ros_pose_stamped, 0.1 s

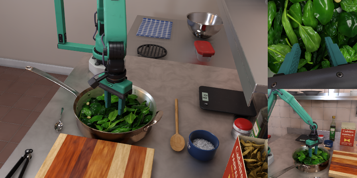R 376 120 67, 0 0 -100, -47 -88 0, 49. Camera 1127 279 659, -83 -11 -55, -17 98 6
pose: {position: {x: 0.3760, y: 0.1196, z: 0.0669}, orientation: {x: 0.970, y: -0.244, z: -0.001, w: 0.001}}
gripper: {position: 0.0486}

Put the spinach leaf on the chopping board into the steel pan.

pose: {position: {x: 0.3760, y: 0.1196, z: 0.1219}, orientation: {x: 0.970, y: -0.244, z: -0.001, w: 0.000}}
gripper: {position: 0.0886}
